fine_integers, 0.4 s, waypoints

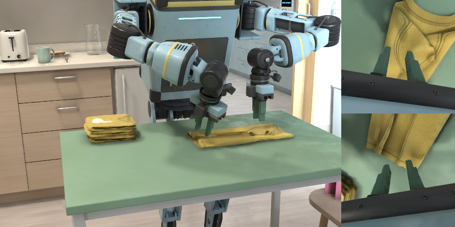R 463 -107 60, -43 -1 -90, 75 55 -36, 30. L 378 137 54, 1 0 -100, 100 5 1, 30. Base. Camera 1698 -567 469, -93 26 -26, 28 96 -2
46340,-10676,5959,-13011,-24150,3078,3007,37843,13704,5447,21627,22676,119,2980,0,0,0

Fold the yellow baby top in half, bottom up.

47003,-10651,5983,-9909,-26008,2394,3007,36538,7270,6883,16107,25770,708,2980,-11,10,-1
